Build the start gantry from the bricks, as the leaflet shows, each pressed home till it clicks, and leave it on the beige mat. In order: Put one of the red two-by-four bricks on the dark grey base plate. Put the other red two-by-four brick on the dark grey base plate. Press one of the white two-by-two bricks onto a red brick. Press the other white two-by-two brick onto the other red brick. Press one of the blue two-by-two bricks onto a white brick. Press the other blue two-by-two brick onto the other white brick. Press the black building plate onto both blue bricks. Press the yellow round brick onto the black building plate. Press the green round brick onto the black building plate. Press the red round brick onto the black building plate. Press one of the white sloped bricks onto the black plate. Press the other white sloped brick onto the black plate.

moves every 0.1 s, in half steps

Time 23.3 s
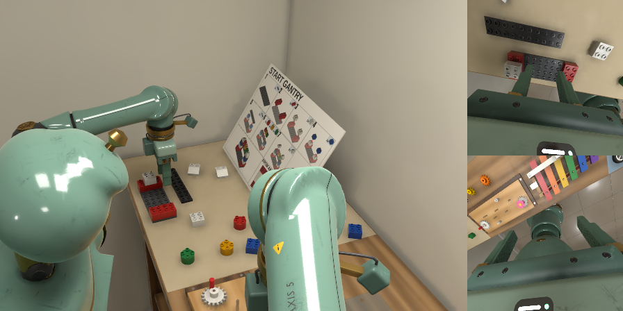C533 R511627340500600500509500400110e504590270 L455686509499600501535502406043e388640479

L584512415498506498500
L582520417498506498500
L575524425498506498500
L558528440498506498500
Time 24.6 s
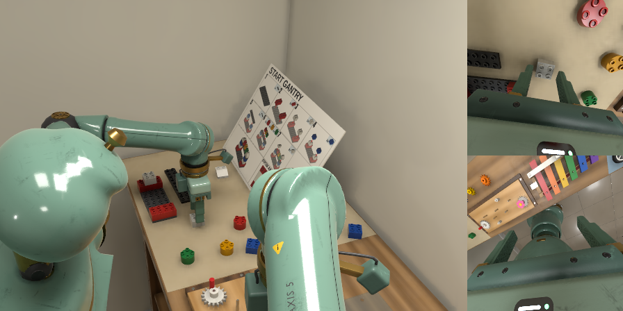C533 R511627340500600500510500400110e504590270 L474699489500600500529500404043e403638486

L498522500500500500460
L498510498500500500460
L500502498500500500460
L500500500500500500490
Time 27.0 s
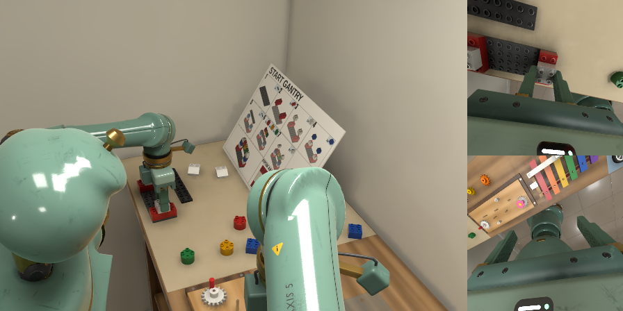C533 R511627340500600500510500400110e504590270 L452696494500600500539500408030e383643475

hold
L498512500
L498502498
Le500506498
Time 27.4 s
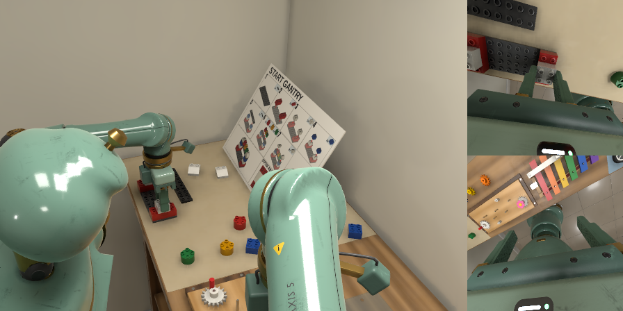C533 R511627340500600500509500400110e504590270 L452696494500600500539500408030e383642475

hold
hold
L500500500
hold
L498500500500500500513
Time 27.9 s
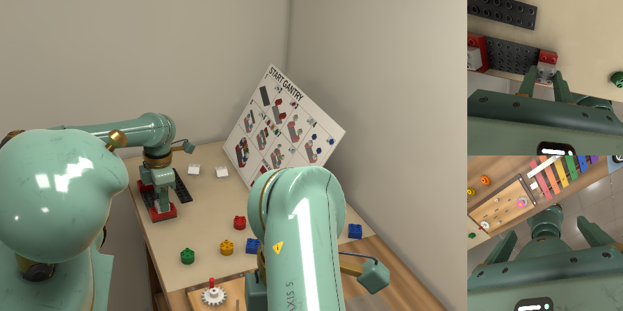C533 R511627340500600500509500400110e504590270 L452695494500600500539500408030e383643475

hold
hold
hold
L500496498
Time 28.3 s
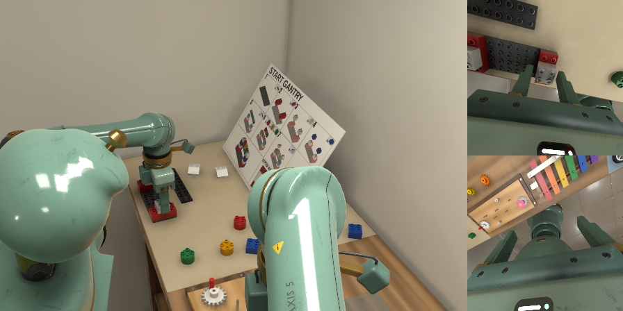C533 R511627340500600500510500400110e504590270 L452696494500600500539500408043e383643475

L500476498
L507456497500502500500
L539452480500510502500e530472527
L576458459500518500500e561476543
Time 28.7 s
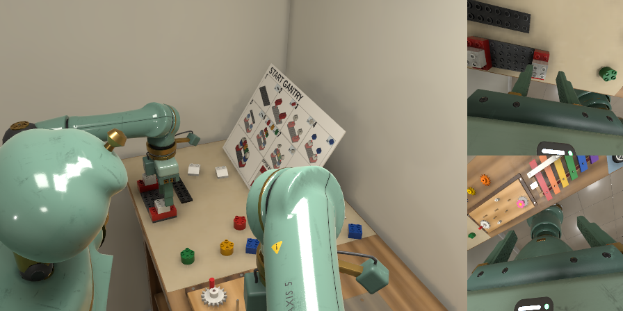C533 R511627340500600500510500400110e504590270 L458687491500600500535500406043e385639477

L600476448500524500500e583478551
L608492445500528500500e597482551
L607502443500532500500e608484544
L609506442500532500500e615480539
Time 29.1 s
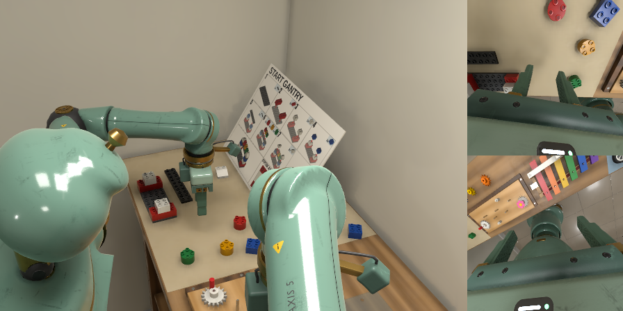C533 R511627340500600500510500400110e504590270 L480686480499600501514501401043e406635487

L610514444500532498500
L610518444500532498500
L600522448500530498500
L585526455500526498500
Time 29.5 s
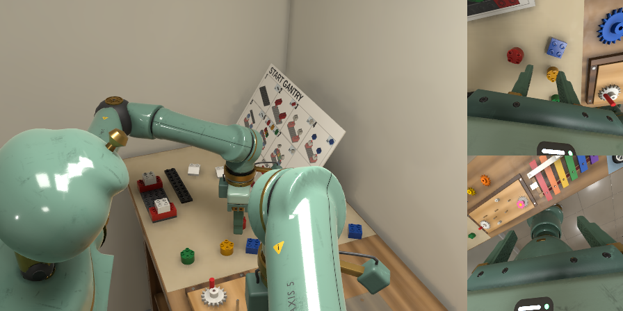C533 R511627340500600500510500400110e504590270 L502690468499600500492500400043e432631491

L559530468500518498500
L533530483500512498500
L513520493
hold
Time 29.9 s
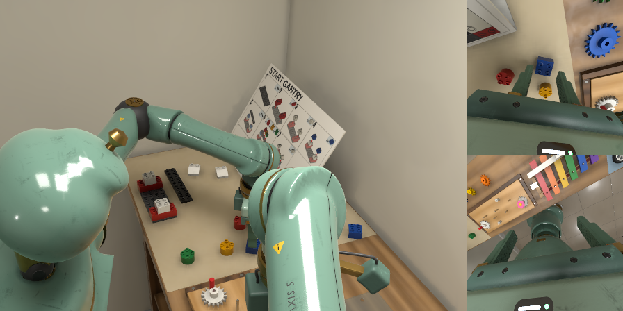C533 R511627340500600500510500400110e504590270 L509695465499600500484500401043e442631490

hold
L498498502500500498500
hold
hold
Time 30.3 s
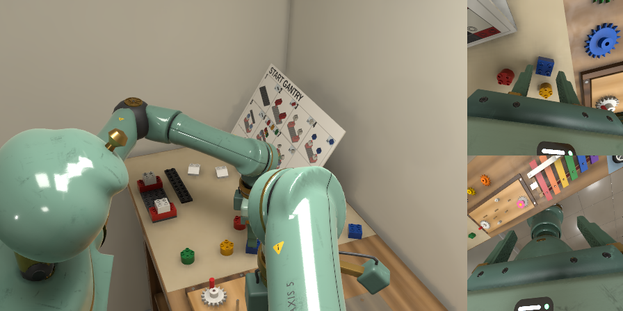C533 R511627340500600500510500400110e504590270 L509695465500600500484500401043e441631490

L500518500
L500536502
L500536502
L500522500500500500460
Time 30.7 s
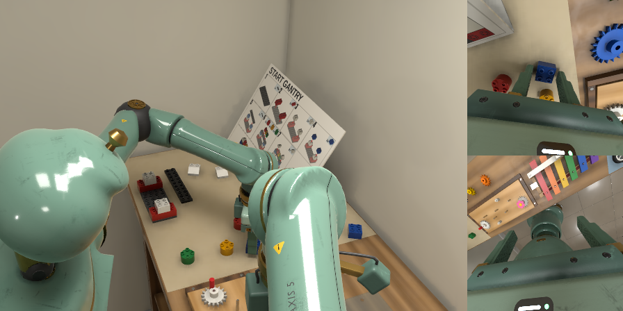C533 R511627340500600500510500400110e504590270 L509702465500600500484500401041e442632490

L500510500500500500460
L498502500500500500469
hold
L498500500
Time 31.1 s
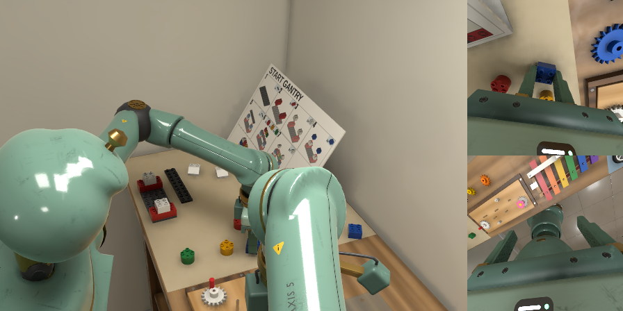C533 R511627340500600500510500400110e504590270 L509702465500600500484500401030e443632490

L496480501
L487456507502498500500
L457442520500490500500
L424442537500482500500
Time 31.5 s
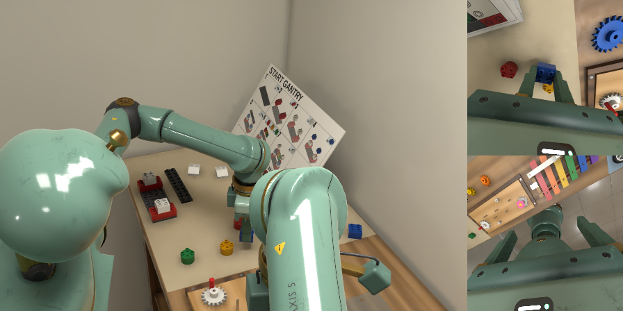C533 R511627340500600500510500400110e504590270 L503693468501600500489500401030e437631491

L403452549500476500500
L394464553500470502500e382514492
L390474556500468502500e382520482
L389482556498468502500e385526471
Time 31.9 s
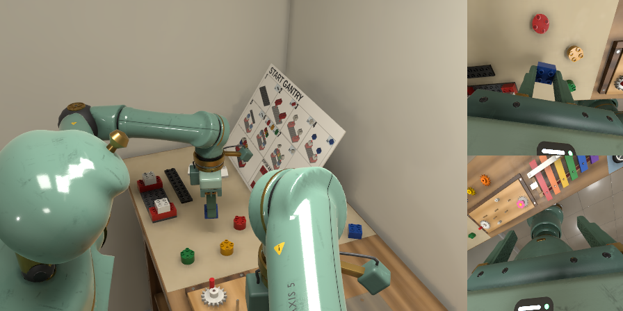C533 R511627340500600500509500400110e504590270 L481686480501600500510500401030e412634489

L389488556498468502500
L386492554500468502500
L394498553500470502500e409512452
L409504546500474502500e426514455
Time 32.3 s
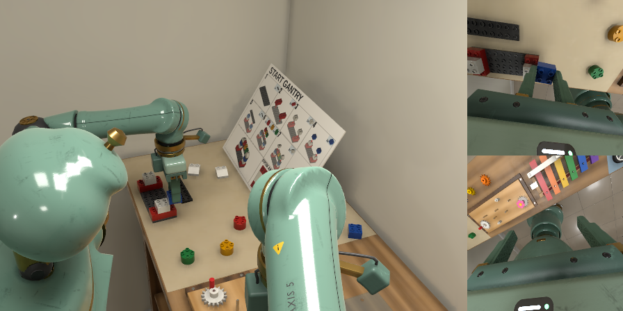C533 R511627340500600500510500400110e504590270 L459685491501600500532500405030e390637480

L439516532500482502500e458516469
L465524517500490502500
L485518507
L496506501500498500500
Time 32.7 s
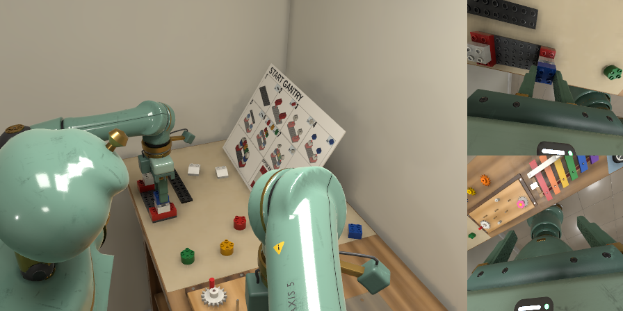C533 R511627340500600500509500400110e504590270 L452688494500600500538500408030e383640475

hold
hold
L500502500
L500504500
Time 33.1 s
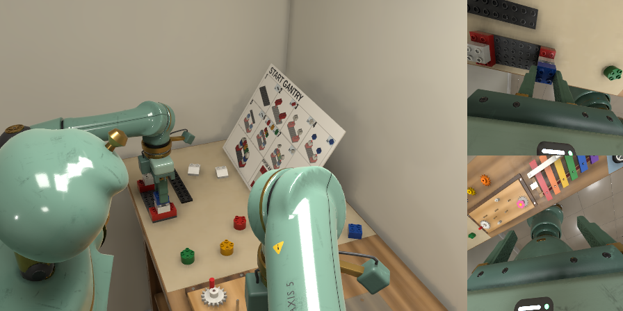C533 R511627340500600500510500400110e504590270 L452689494500600500539500408030e383640475

L500508500
L500510500
L500516500
L500524500
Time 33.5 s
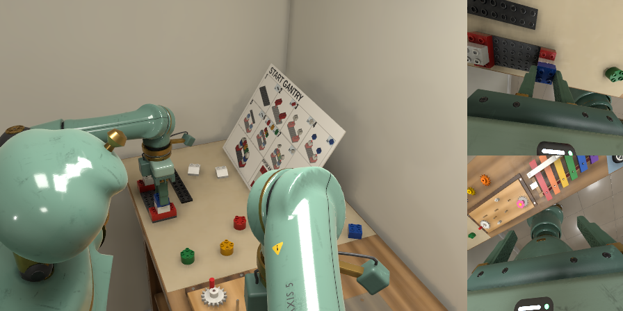C533 R511627340500600500510500400110e504590270 L452690494500600501538500408030e383641475

L500524500
hold
L498512500e502512498
L498504500
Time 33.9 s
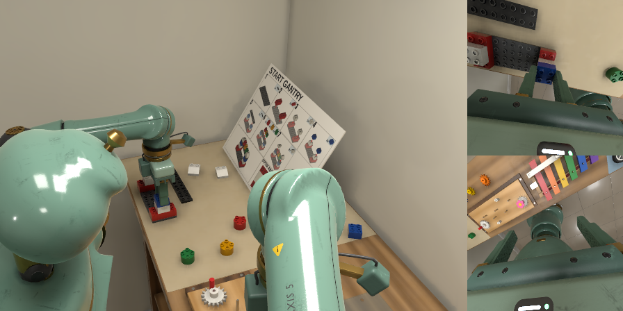C533 R511627340500600500510500400110e504590270 L452690494500600500538500408030e383641475

L500502500
hold
hold
hold
L498502500500500500513
